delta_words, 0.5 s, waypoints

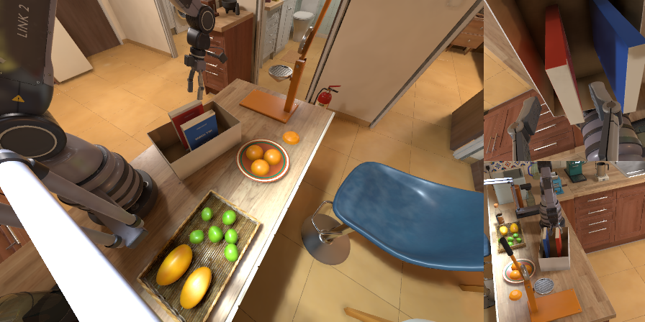R -163 323 518, -26 94 -23, 66 0 -75, 50. Camera 555, 0 82 57, 100 0 0

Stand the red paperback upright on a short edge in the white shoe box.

R right 5 up 42 away 5 tipaway 0 open 42
